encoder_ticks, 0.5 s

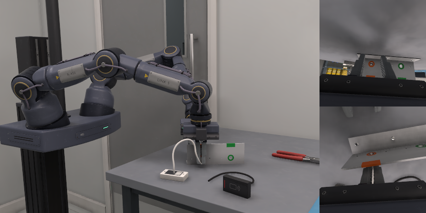R joints -15 82 -14 30 -5 72 78, 672 -53 826, -1 2 -100, 90 44 0, 4. L joints 24 67 35 85 -22 16 -57, 616 45 830, 37 -63 -68, 86 51 0, 34. Torso joints 520. Camera 1070 -971 1158, -51 85 -15, 86 51 -3
1874,2983,1888,2392,1995,2873,2939,4,2324,2805,2449,3017,1793,2224,1400,34,520

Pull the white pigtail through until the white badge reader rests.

1928,3028,1955,2278,2050,2974,2854,0,2324,2805,2449,3017,1793,2224,1400,34,520
